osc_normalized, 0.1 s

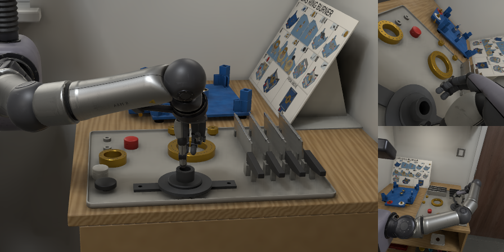R 432 -439 74, 0 0 -100, 31 95 -1, 49, tips 13 8 105, 20 70 105, 5 70 105, -9 34 56. Base. Camera 290 -1520 549, 12 93 -36, 99 -13 2

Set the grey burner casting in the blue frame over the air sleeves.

[-0.002, 0.010, -0.037, 0.000, 0.000, 0.000, -0.22, 0.000, 0.000, 0.000, 0.000, 0.000, 0.000, 0.000, 0.000, 0.000, 0.000, 0.000, 0.000, 0.000, 0.000, 0.000]
